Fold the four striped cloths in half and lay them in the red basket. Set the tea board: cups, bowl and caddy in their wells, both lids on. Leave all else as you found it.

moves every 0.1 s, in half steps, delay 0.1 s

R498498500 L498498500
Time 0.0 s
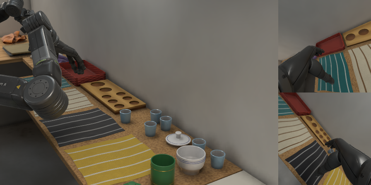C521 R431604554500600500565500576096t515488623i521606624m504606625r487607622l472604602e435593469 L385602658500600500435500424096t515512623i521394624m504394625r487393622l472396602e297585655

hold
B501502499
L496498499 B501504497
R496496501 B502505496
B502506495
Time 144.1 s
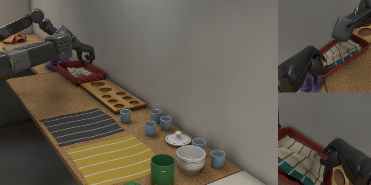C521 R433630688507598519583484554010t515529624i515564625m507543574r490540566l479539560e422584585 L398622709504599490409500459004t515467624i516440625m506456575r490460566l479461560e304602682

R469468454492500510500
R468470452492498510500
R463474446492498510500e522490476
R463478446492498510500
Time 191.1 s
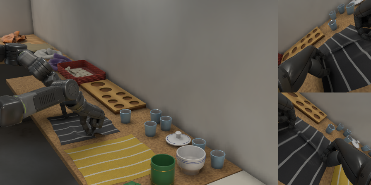C521 R456652534494599509582500557000t516537624i517548624m507545563r490543556l478542551e398598449 L433651572504599490409499459023t514480624i515427625m507456574r490460566l478460559e363605632

Lt501499500
Lt501495499i501505500m500500499r500500499l501500500
Lt501491498i501509499m500500497r500500497l501500497
hold
L498504500t500497500i501507499m500500497r500500497
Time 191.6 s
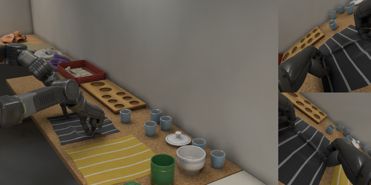C521 R456652534494599509582500557000t516537624i518548624m507545563r490543556l478542551e398598449 L434651572504599490409500459014t515471623i515428625m507456571r490460563l479460556e363605632

Ri504478488 Lt500508502i501499501m500500502r500500502l500500502
L500498502500500500500t500510502i501496501r500500502l500500502
L498494500t500509501i500495501r500500502
Rt502528488 L498490500500502502500i500495500m500500502r500500501l500500501
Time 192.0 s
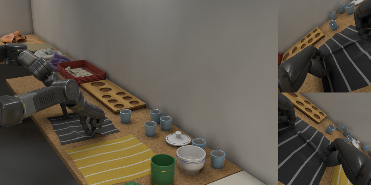C521 R456652534494599509582500557000t516536624i518548624m507545563r490543556l478542551e398598449 L433651572504599490409500459026t515481625i515425626m507456574r490460565l479460558e363605632

Ri504478488 L498484498r500500501
L502482502i500500499
L511488507502500500500l500501501
Rt502529487i504477487 L520494513i500501500
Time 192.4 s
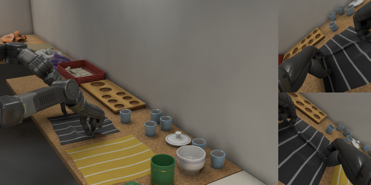C521 R456652534494599509582500557000t516537624i518548624m507545563r490543556l478542551e398598449 L434648572503599490409499459027t515482625i515424625m507457575r490460566l478461559e363603632

L524500514
L522502513
L512508509
L505512505
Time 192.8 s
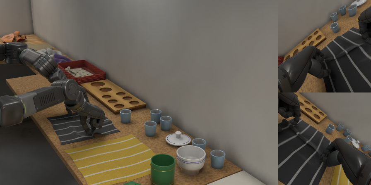C521 R456652534494599509582500557000t516537624i518548624m507545563r490543556l478542551e398598449 L438649574503600491409499459027t515482625i515424625m507457575r490460566l478461560e364604631

hold
L500504502
hold
hold
L500502500
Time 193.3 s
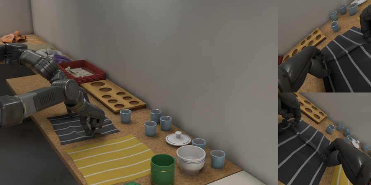C521 R456652534494599509582500557000t516537624i518548624m507545563r490543556l478542551e398598449 L438650574503600491409499459027t515482625i515424625m507457575r490460566l478461560e363604631

L500508500498500500500
L500510500
L500510502
Lt500499500
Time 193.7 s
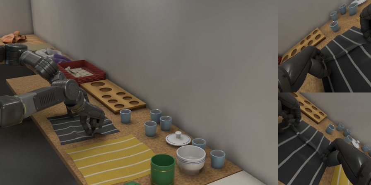C521 R456652534494599509582500557000t516537624i518548624m507545563r490543556l478542551e398598449 L439651574504599490409499459027t515483624i515424625m507457575r490460566l478461560e363605631

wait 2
R500506500
Li500501500
Lt500499499
hold
L498506502t500502499i500497500
Lt500509500i500490500
Lt500515500i500482500
Lt500518500i500475499
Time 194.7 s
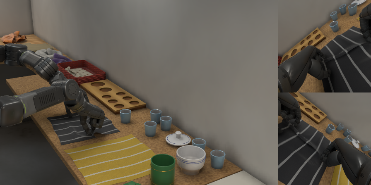C521 R456652534494599509582500557000t516537624i518548624m507545563r490543556l478542551e398598449 L438651574504599490409500459041t515493624i515419625m507457575r490460566l478461560e363605631

Lt500518500i500469497
L501504504t500510500i501473495
Lt500503500
L498504502i500503501
